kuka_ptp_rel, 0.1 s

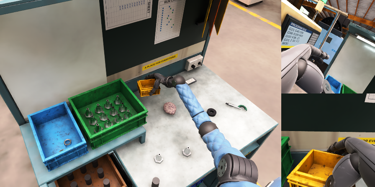R joints 11 54 42 62 46 -54 25, 424 -825 209, 57 11 -81, 38 -91 14, 95, tips 17 -10 122, 29 104 124, 6 98 126, -18 111 119. L joints 58 35 -13 132 66 -70 88, 422 93 569, 10 -96 -28, -97 -2 -26, 96, tips 17 13 122, 29 -106 124, 6 -107 125, -18 -107 121. Torso joints 509. Camera 296 141 1151, 13 -68 -72, -98 -22 4

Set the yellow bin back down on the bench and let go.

R: PTP_REL {A1 0.24, A2 -1.66, A3 -0.63, A4 -1.85, A5 -1.04, A6 3.06, A7 -0.30}
R: GRIP(80.6)
